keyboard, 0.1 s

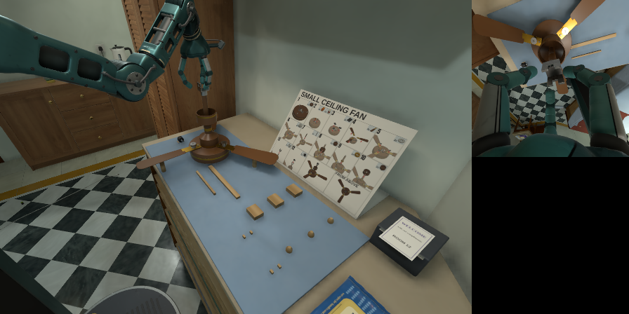R -138 248 812, 0 100 0, -22 0 -98, 50, tips 0 -34 152, 28 16 153, -29 17 152. Base. Camera 566, -1 58 81, 100 2 0

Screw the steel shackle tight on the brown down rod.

> d5 q8 x1 index 1 1 -1
